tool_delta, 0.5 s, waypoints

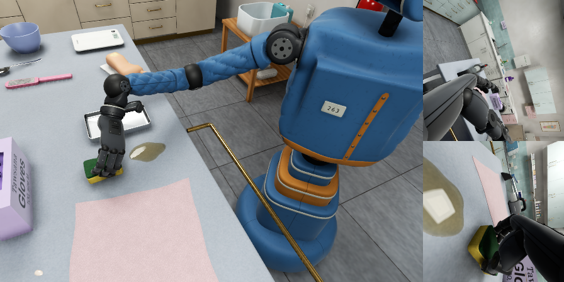R -270 605 475, -49 81 -31, 47 -6 -88, 49, tips 16 11 124, 26 77 125, 6 77 125, -15 75 121. L 385 237 262, -84 -16 51, 53 -40 75, 96, tips 17 13 122, 29 -106 124, 6 -107 125, -18 -107 121. Camera 1514, 4 72 69, 100 -5 0

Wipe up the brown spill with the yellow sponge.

R500500500499500499469t501522496i499487497m500491498r500494500 L500501500500500500500
